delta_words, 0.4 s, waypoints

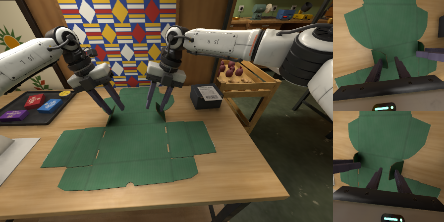R -47 336 427, -32 95 -3, 94 32 9, 46. L -203 336 412, 31 95 3, 95 -31 9, 46. Base. Camera 1183, 0 64 76, 100 0 0

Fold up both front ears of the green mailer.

R right 40 up 12 near 35 tipaway 1 tipright 10 open 11 L left 33 up 11 near 41 tipnear 1 tipleft 10 open 11 B500500500
